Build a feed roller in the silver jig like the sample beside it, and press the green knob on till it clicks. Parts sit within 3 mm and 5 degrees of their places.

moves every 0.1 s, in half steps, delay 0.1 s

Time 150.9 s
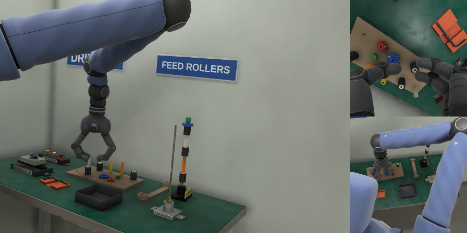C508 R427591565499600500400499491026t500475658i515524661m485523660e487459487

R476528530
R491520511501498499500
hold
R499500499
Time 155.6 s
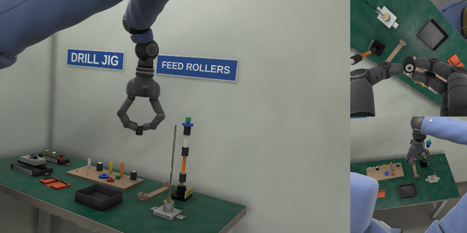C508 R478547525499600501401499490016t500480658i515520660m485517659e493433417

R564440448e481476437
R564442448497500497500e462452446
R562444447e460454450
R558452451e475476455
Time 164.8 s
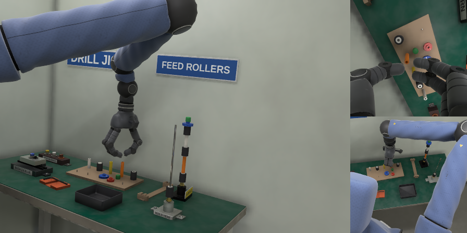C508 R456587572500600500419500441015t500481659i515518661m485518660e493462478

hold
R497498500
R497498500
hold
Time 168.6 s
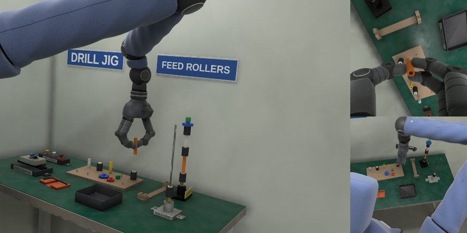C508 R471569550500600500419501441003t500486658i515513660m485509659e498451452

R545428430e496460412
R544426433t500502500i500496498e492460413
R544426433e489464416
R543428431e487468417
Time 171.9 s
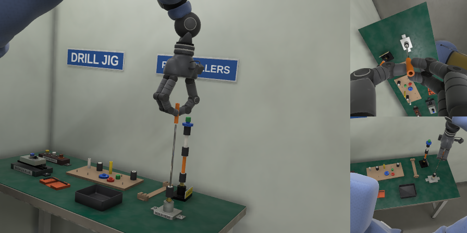C508 R503532500496600497419495441003t500486659i515513660m485509659e485425397

R494506503
R497506503
R497506503503500503500
R496506501504500504500
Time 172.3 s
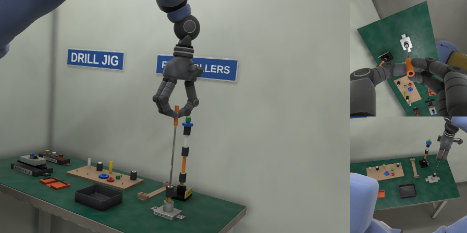C508 R503534501496600497419495441003t500486659i515513660m485509659e486426397

R497502500503500503500
hold
hold
R496502501
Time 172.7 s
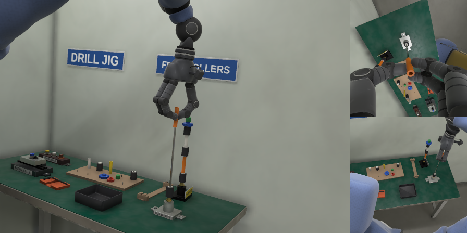C508 R502535501494600499419494441003t500486659i515513660m485509659e487428395

R496522501
R497542500501500501500e518526500
R500544500507500510500e523538484
R499538499512500519500
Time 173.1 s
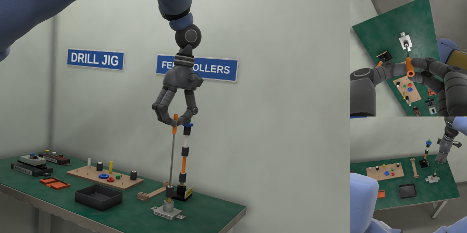C508 R502541501492600500420494441003t500486659i515513660m485509659e489430396

R499530499514502525500
R499526499516502526500
R500524500516502526500
R500524500516502526500
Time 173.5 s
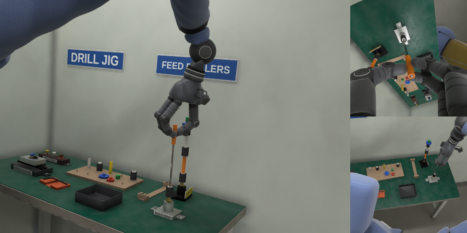C508 R502548501474596510421485441003t500486659i515513660m485509659e494442388

R500524500516502526500
R497526500516500523500t500501499
R497526500512500519500t500502499
R497530500508502515500
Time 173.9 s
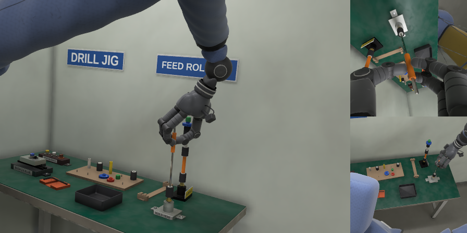C508 R502555501456587521425476439003t500486659i515513660m485509659e500457379

R497546503t500502499e513536494
R497564500e514536501
R497576500e517540504
R497580500e517544504
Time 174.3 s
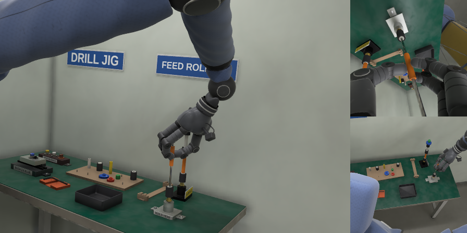C508 R502568501453585523425475439003t500486659i515513660m485509659e503465379

R497566500e514538504
R497546500e510526502
R497522500501500499500e504512502
Re501506499
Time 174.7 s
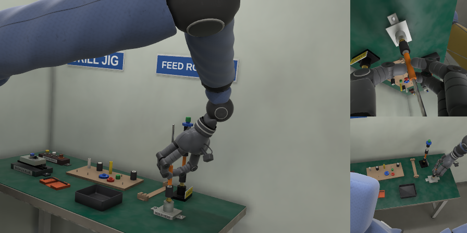C508 R502580501453585523425475439003t500486659i515513660m485509659e505470380

hold
hold
R497496503i500497499
R497494503t500501500i500499500
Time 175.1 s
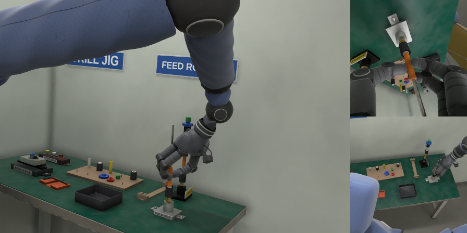C508 R502580501453585523425475439003t500486659i515513660m485509659e505470380

R497488500t500499500i500501500m500501500
R500484497
R508478482t500498500i500502500m500502500
R517474465t500497500i500503500m500504500
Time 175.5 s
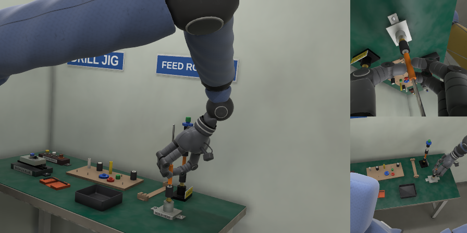C508 R503577500453585523425476439005t500485659i515514660m485510659e504469380

R508476455499502499500t500492500i500508500m500510500
R488482451495504494500t500490499i500509500m500513499
R453490448492508488500e474490445
R425498447489510485500t500497500m500506501e471492438
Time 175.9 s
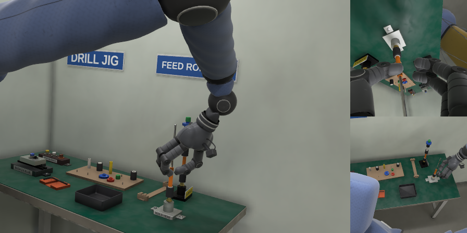C508 R503574490456587523423477441023t500476659i515521660m485521659e501467371

R409502459489512485500t500501500m500501501e476496449
R406506480489510485500
R411510518489508485500m500499500
R418512555489504488500
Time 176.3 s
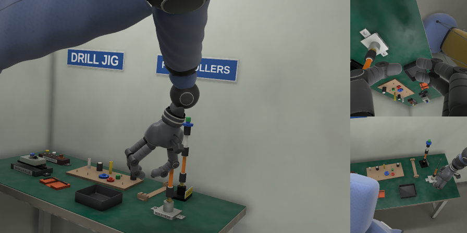C508 R484575483469593519415483449027t500475659i515524660m485524660e496465361

R428510578492500491500e530474605
R439508590495498494500e528472615
R448506595496498496500
R454506598496496496500
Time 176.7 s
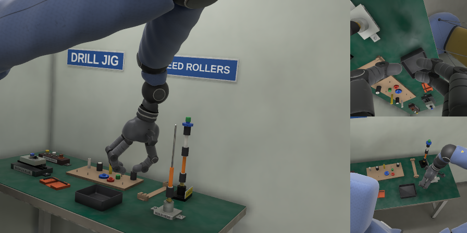C508 R470578500476596514414486451026t500475659i515524660m485524660e502459382

R458508600497496497500e518494624
R459506601499498496500e509494624
R459506601497498494500e505494622
R458508600497496494500e499498625
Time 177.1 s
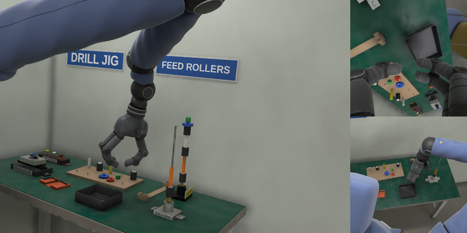C508 R460580525480597509415487449026t500475659i515524660m485524660e505456419

R458510600497496494500e492500623
R457510598497498494500e485500624
R454510598496500493500e478500625
R453510597498500491500e470500624
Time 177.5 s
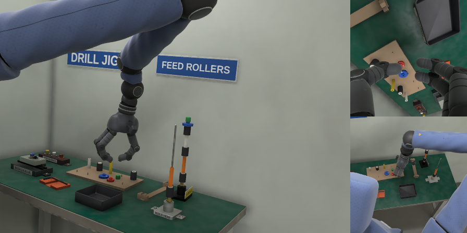C508 R451583547484599506415489448026t500475659i515524660m485524660e501455448

R453514597496500490500e462502626
R451514595498500489500e455504624
R450516594496500487500e450508623
R450518594496500487500e443508622
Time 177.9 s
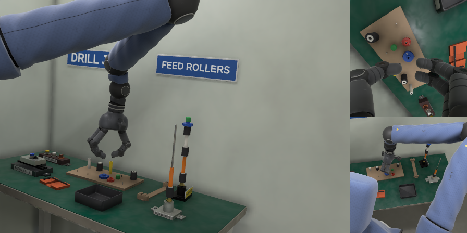C508 R441587568492600502415494448026t500475659i515524660m485524660e491455476

R452524590498500489500e439510614
R456528580498500489500
R470532554
R484532528500502494500
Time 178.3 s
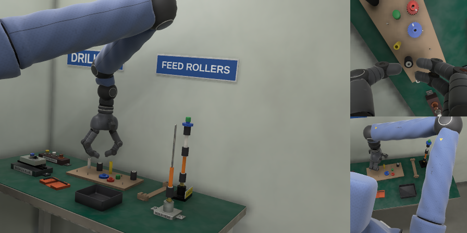C508 R433592584498600499415498448026t500475659i515524660m485524660e481457495

R495518507
hold
R500498497
hold
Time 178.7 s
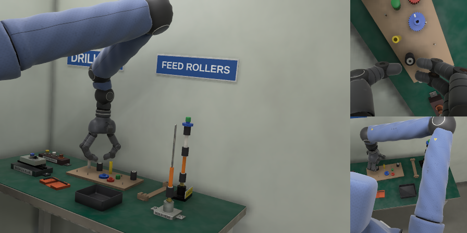C508 R432596586500600499414500449026t500475659i515524660m485524660e478460501

hold
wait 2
R500498497
hold
R500498500
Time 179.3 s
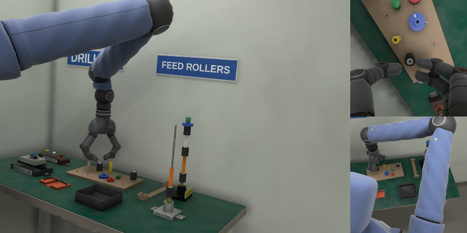C508 R432596585500600500414500449026t500475659i515524660m485524660e478460500

hold
hold
R496512498
R494526500501498501500i500499500
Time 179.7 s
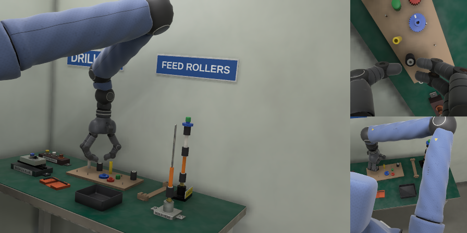C508 R432596585500600500414500449026t500475659i515524660m485524660e478461500

R494530500t500502499i500498499m500498499
R497526500500500500500i500498500m500497500
R497514500i500498499m500498499
Rt500502499i500498499m500498499
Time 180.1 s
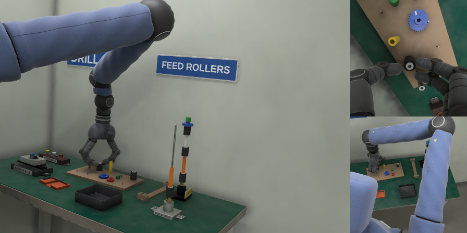C508 R432602585499600500415499448024t500476658i515522660m485523660e479464501

Rt500500499i500499500m500499500
R497498500t500501500i500498500m500499500
Rt500503501i500496501m500496501
Rt500504501
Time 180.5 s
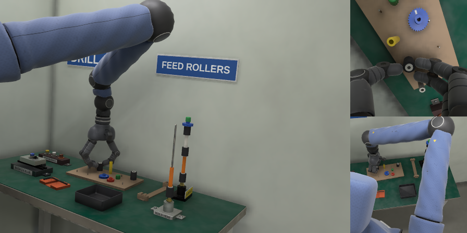C508 R432602585500600500414500448021t500477658i515521660m485521659e479465502

Rt500499500i500501500m500501500
Rt500500499i500499498m500501499
Rt500501498i500498498m500500499
Rt500502499
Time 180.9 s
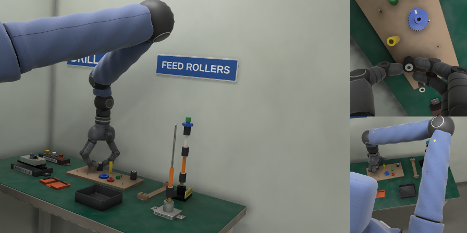C508 R432602585500600500414500448019t500478658i515520660m485520660e479465502

hold
Rt500502500i500497500m500499500
hold
hold
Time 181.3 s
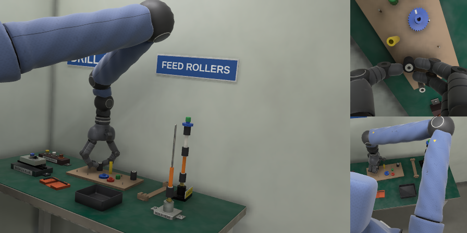C508 R432603585500600500414500448018t500479658i515520660m485519659e479465502

R500478497t500502499i500497499m500499500
R505456493e500468482
R515440475
R528434456m500499500
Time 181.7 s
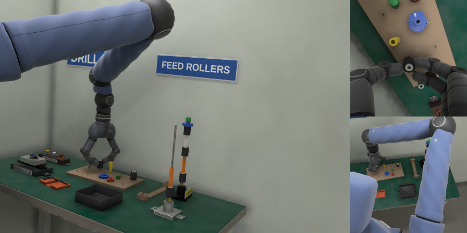C508 R433596584500600500414500448017t500479658i515519660m485518659e480459497

R538432441
R544432433
R546432429e523450415
R546434429499502499500
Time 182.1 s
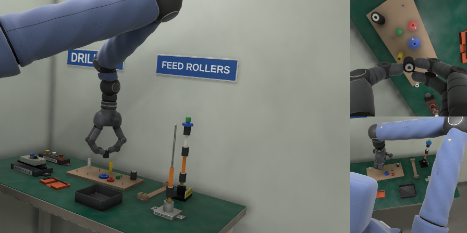C508 R440584573500600501414500448016t500480658i515519660m485517659e485451484

R547436430
R549438432497500500500
R552438432
R553440433e506462411
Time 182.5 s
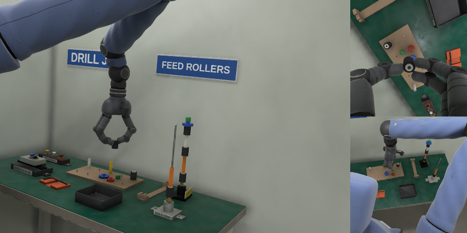C508 R453568555500600501414501449016t500480658i515519660m485517659e490439458

R556440433499500499500
R559442434
R563446435
R565446438496500498500e496474418
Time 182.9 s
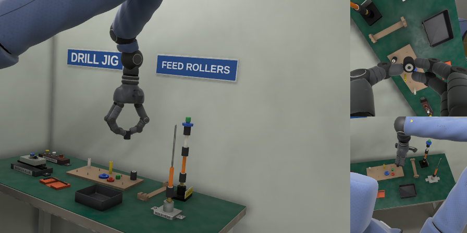C508 R466556540501600501414501449016t500480658i515519660m485517659e491432437

R565444438e490472420
R563442438499500499500t500502500i500496498e490476417
R563444438e490482417
R563444435e487484423
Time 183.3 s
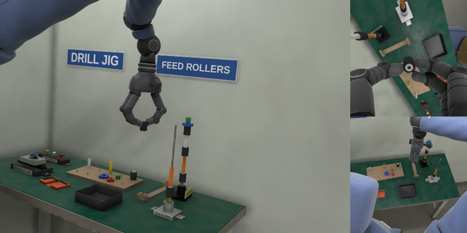C508 R479545527501600500414501449016t500480658i515519660m485517659e489427423

R563444435e487486426
R563446438499498501500e487488431
R558456439e487494441
R551470446e490498450
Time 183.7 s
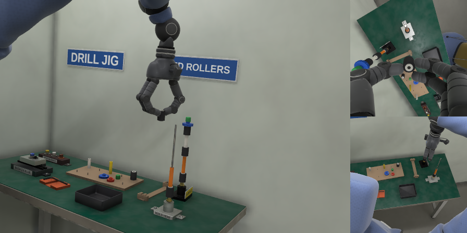C508 R493533513500600501414500448016t500480658i515519660m485517659e486424405

R534494464
R516510482
R506512495
R499504499
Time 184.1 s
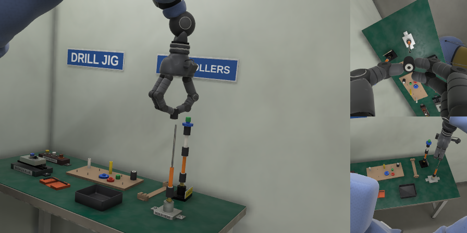C508 R501531504499600500415499448016t500480658i515519660m485517659e485425397

hold
R496498501
hold
hold
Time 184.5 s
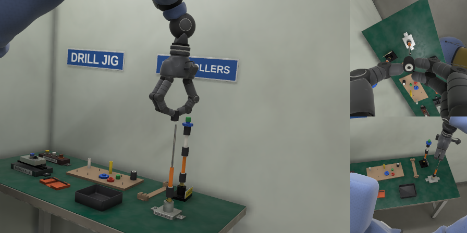C508 R502532504500600500415500448016t500480658i515519660m485517659e485425397

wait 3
R496496501
hold
hold
R496498501
hold
hold
R500498497
R502500493
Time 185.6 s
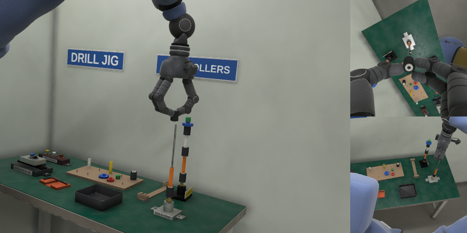C508 R501532504500600500415500448016t500480658i515519660m485517659e485425397

R500500492
R500500492501500499500
R502500490
R502500490
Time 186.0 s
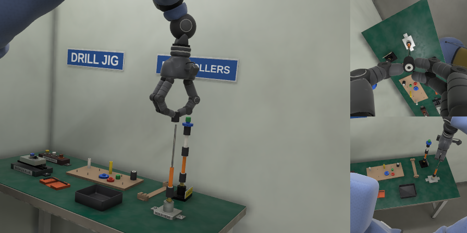C508 R502533502500600500415500448016t500480658i515519660m485517659e485426394

R500502494501500501500
R497506500
R497508503
R496508504
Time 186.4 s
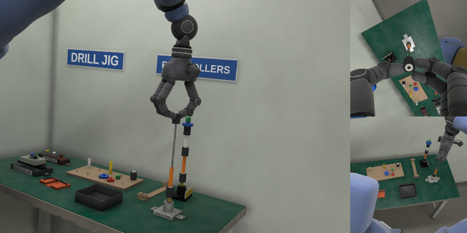C508 R503535501499600501415500448016t500480658i515519660m485517659e486428393

R496506504
R496506501503500503500
R496504501504500504500
hold
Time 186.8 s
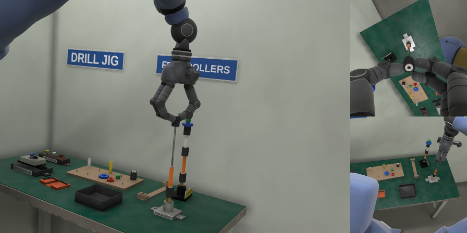C508 R503537501498600502415499448016t500480658i515519660m485517659e488430392

R496496501501500501500
R496496501
hold
R499510501
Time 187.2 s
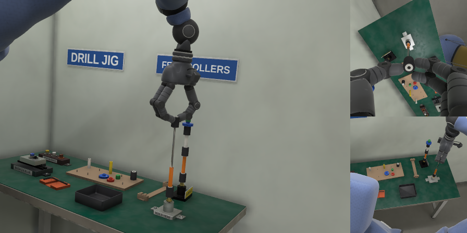C508 R502537501497600503415499448016t500480658i515519660m485517659e488430392

R497532500e511514503
R497542500504500504500
R497538500511500512500
R499530499515500519500
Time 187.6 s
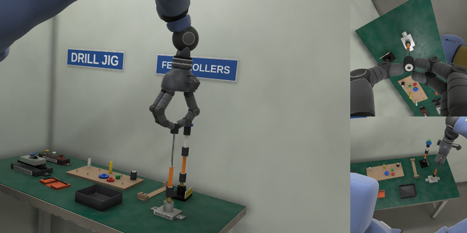C508 R502543501495600504415498448016t500480658i515519660m485517659e490433391

R499522499517500522500
R500520500519500524500
R500520500519500524500
R500520500519500524500
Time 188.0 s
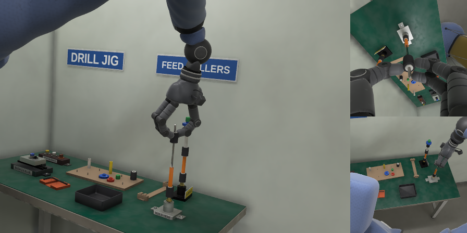C508 R502549501480597516416491447016t500480658i515519660m485517659e494445381

R497520500520500522500
R497520500517500519500
R497520500513500518500e509546471
R497528500508500512500t500503498i500497499e508536482
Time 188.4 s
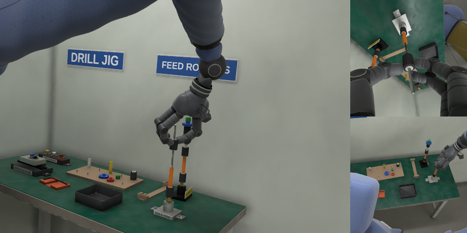C508 R502554501463588529418484445016t500479659i515519660m485517659e498460371

R499542501504500504500e510534491
R497546503e510528496
R496544501e510526499
R497530500e507520499
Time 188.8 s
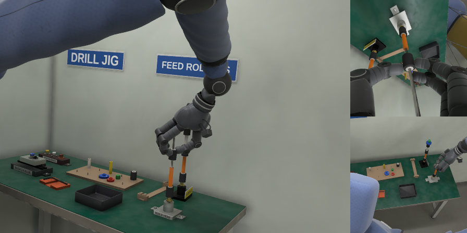C508 R502563501459586531419482445016t500480658i515519660m485517659e500465371

R497512500e503510497
hold
hold
Rt500502500i500498500
